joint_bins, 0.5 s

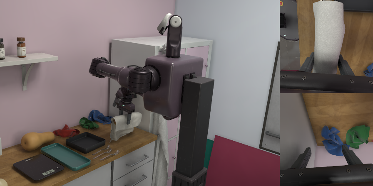R joints 17 0 2 96 -5 -85 2, 619 -236 1043, 47 0 -88, 0 100 0, 80. L joints 92 -3 -109 85 -71 -1 89, 424 -83 1012, 7 0 -100, 100 0 7, 55. Torso joints 886. Base. Camera -764 1255 1708, 60 -75 -27, -77 -64 6

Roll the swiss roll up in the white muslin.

128 128 128 128 128 128 128 185 125 123 124 105 132 134 111 123 128 128 128 128
